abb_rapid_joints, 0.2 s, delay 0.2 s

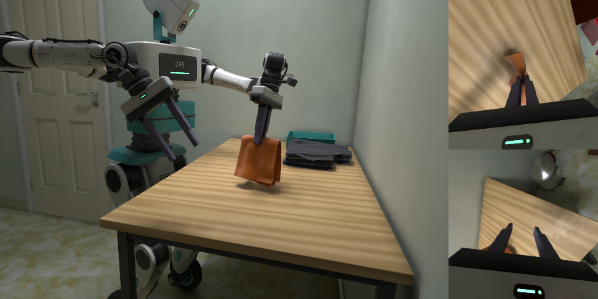R joints 111 84 -111 114 94 -55 -93, 493 -344 960, 47 29 -83, -71 -44 -56, 59. L joints 74 8 -60 72 75 -97 54, 524 -23 936, -2 -27 -96, -6 -96 27, 10. Torso joints 345. Base. Camera 997 -857 1120, -58 79 -22, 80 59 2
T_ROB_R: MoveAbsJ [110.9,84.2,-111.1,113.7,93.5,-55.1,-93.2], vmax, fine, tool0;
T_ROB_R: g_MoveTo 59.0;
T_ROB_L: MoveAbsJ [73.8,8.5,-60.2,71.9,74.8,-97.1,53.7], vmax, fine, tool0;
T_ROB_L: g_MoveTo 10.1;
Set_torso [345.0];
Set_base [0.0,0.0,0.0];

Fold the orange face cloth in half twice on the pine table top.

T_ROB_R: MoveAbsJ [110.9,84.1,-111.1,113.7,93.5,-55.1,-93.1], vmax, fine, tool0;
T_ROB_L: MoveAbsJ [70.1,10.3,-56.1,74.6,76.8,-91.9,53.0], vmax, fine, tool0;
T_ROB_L: g_MoveTo 6.3;
